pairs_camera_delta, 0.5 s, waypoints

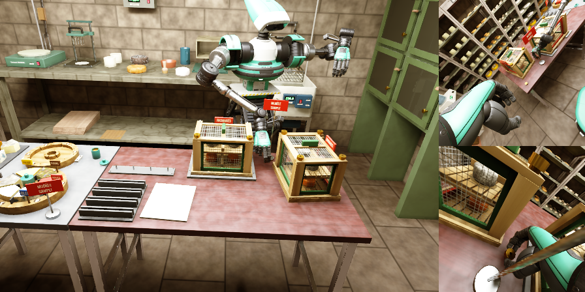R 232 62 1461, 10 91 41, -4 41 -91, 20, tips 15 31 123, 23 66 125, 6 66 124, -10 41 57, -21 40 52. L 627 -395 1603, -3 88 47, 36 -43 83, 32, tips 15 -24 124, 21 -70 125, 4 -70 125, -13 -71 122, -28 -73 109. Base. Camera 766, 3 -88 -47

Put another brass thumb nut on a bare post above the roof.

R: position x=-9 y=-18 z=+21 rotation rx=-0.1 ry=-2.9 rz=+3.8 grip=-15 thumb thumb_x=+1 thumb_y=+11 thumb_z=-3 index index_x=-1 index_y=-5 index_z=-1 middle middle_x=+0 middle_y=-5 middle_z=-2 ring ring_x=-1 ring_y=+2 ring_z=-1 little little_x=+0 little_y=+1 little_z=-1 | L: position x=+0 y=+0 z=+0 thumb thumb_x=+0 thumb_y=+0 thumb_z=+0 index index_x=+0 index_y=-1 index_z=+0 middle middle_x=+0 middle_y=+0 middle_z=+0 ring ring_x=+0 ring_y=+0 ring_z=+0 little little_x=+0 little_y=+1 little_z=+0 | base forward=+0 left=+0 turn_left=+0.0
